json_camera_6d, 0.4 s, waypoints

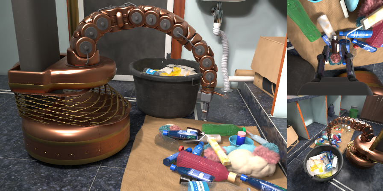R 321 102 1490, -2 93 36, -37 33 -87, 37. Camera 808, 2 -93 -36
{"arm": {"position": [0.321, 0.102, 1.490], "rotation": [0.931, 0.153, -0.333, -0.366, 0.331, -0.870], "gripper": 0.037}}

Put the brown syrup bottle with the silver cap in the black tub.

{"arm": {"position": [0.320, 0.205, 1.532], "rotation": [0.931, 0.148, -0.335, -0.366, 0.330, -0.870], "gripper": 0.037}}
